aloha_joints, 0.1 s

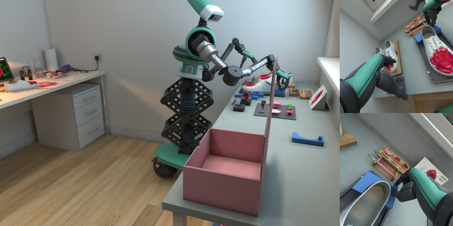R joints 54 33 -48 97 25 -78 53, 607 -136 50, 3 6 -100, 99 -12 2, 2, tips 15 36 124, 15 61 126, 6 45 63, -10 43 56, -22 41 51. L joints 15 -11 -19 140 -20 -111 3, 416 113 138, 0 0 -100, -100 0 0, 96, tips 15 12 123, 21 -106 124, 4 -106 125, -13 -107 122, -28 -104 102. Torso joints 203. Base. Camera 76 -1987 519, -11 94 -34, 99 12 -2
[0.270, -0.192, -0.324, 2.449, -0.351, -1.938, 0.056, 1.00, 0.015, 0.012, 0.123, 0.021, -0.106, 0.124, 0.004, -0.106, 0.125, -0.013, -0.107, 0.122, -0.028, -0.104, 0.102, 0.936, 0.573, -0.839, 1.700, 0.433, -1.358, 0.926, 0.02, 0.015, 0.036, 0.124, 0.015, 0.061, 0.126, 0.006, 0.045, 0.063, -0.010, 0.043, 0.056, -0.022, 0.041, 0.051, 0.203, 0.000, 0.000, 0.000]

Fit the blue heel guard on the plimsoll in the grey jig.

[0.270, -0.192, -0.323, 2.449, -0.350, -1.938, 0.056, 1.00, 0.015, 0.012, 0.123, 0.021, -0.106, 0.124, 0.004, -0.106, 0.125, -0.013, -0.107, 0.122, -0.028, -0.104, 0.102, 0.937, 0.570, -0.840, 1.696, 0.432, -1.356, 0.924, 0.00, 0.014, 0.054, 0.118, 0.019, 0.041, 0.118, 0.006, 0.045, 0.063, -0.010, 0.043, 0.056, -0.021, 0.041, 0.051, 0.203, 0.000, 0.000, 0.000]
